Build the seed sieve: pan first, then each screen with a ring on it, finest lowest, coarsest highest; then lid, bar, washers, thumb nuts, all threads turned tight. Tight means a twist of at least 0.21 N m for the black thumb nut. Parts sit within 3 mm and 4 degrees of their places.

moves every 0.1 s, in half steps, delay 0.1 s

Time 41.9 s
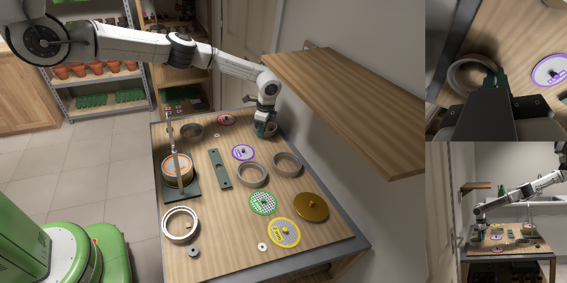C543 R549660434500600500453500412012e473571436

R462454459500508500500e471460552
R442464439498512501500e467462553
R429468430498516501500
R425470425500516500500
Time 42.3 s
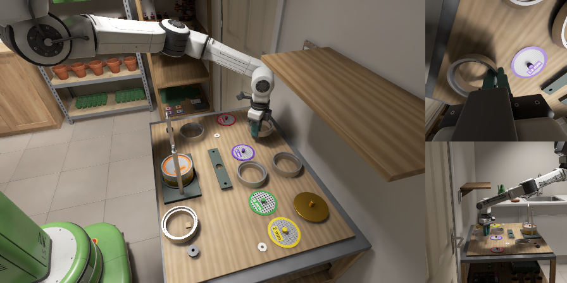C543 R538651423500600500445500416012e465562448

R425470423500518500500
R425472423500518500500e482474524
R423470426501518502500e488470518
R422470426499518502500e493470512
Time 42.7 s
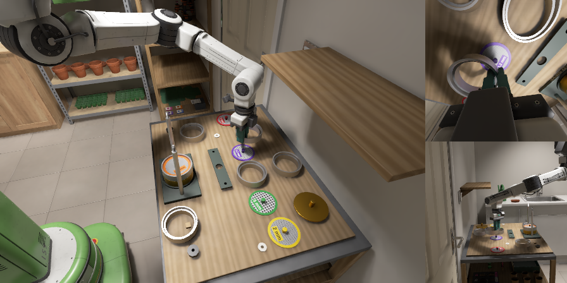C543 R524646409501600500436501423012e461558453

R420470429498518501500e496474507
R417470432500518500500
R414468437500518500500
R414466443500518500500e497478505
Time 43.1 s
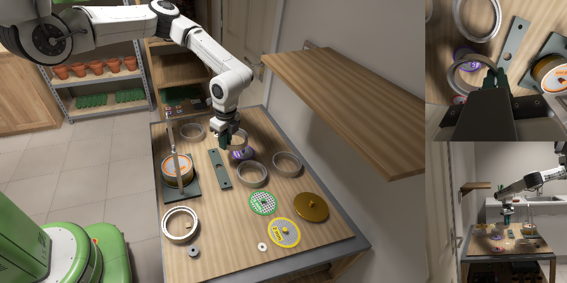C543 R505639393501600500426500433012e459552456

R411464448500518500500e499472504
R406466453501518502500e499474504
R404464460501518502500e499478502
R401466463501518502500e499482504
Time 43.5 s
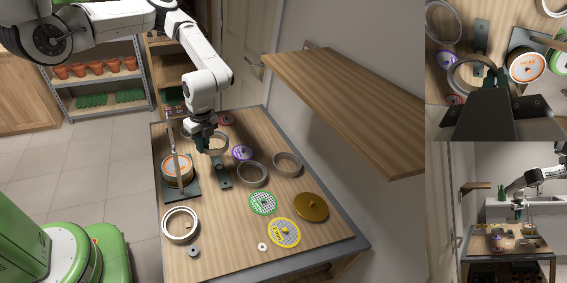C543 R485632383500600500418500443012e458546457

R399472466500518500500e502490499
R400482468500516500500e507500496
R409504471500516500500e513518488
R423528476500514500500e518532483
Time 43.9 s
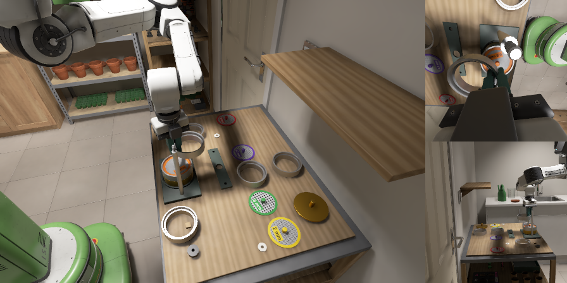C543 R465629377501600500411501454012e460547456

R448544485501510502500
R473546491501506502500
R491532496500504500500
hold
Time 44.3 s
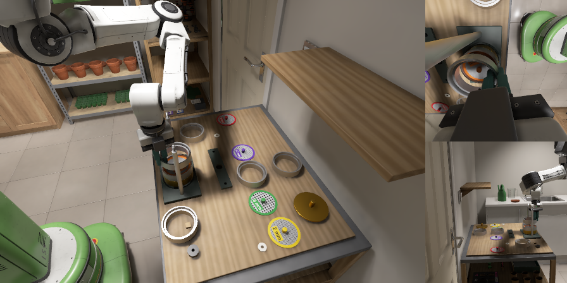C543 R457637375500600500409500458012e462553453

hold
hold
hold
R500510500
R500520500
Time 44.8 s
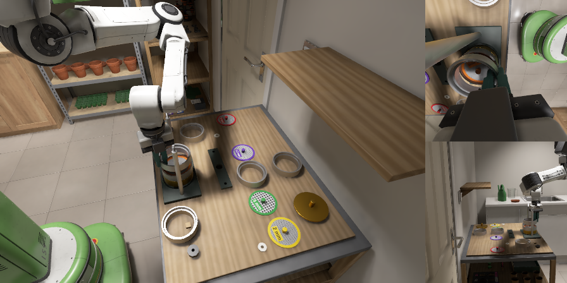C543 R457638375500600500409500459012e462554453

R500524500
R500520500
R500514500
R500510500500500500519
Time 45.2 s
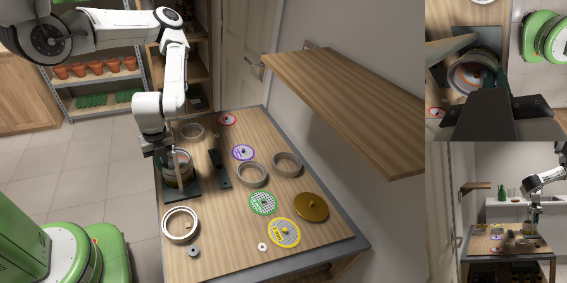C543 R457643375500600500409500459012e461558453

hold
hold
hold
hold
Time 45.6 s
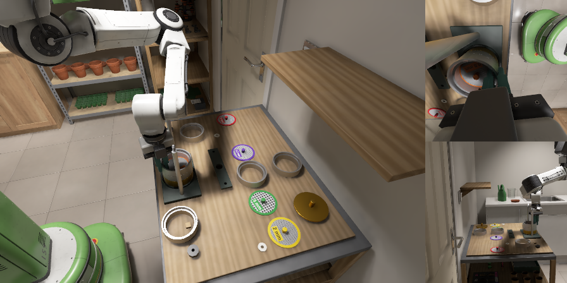C543 R457644375500600500409500459013e461558453

hold
hold
hold
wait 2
R500472500500500500508
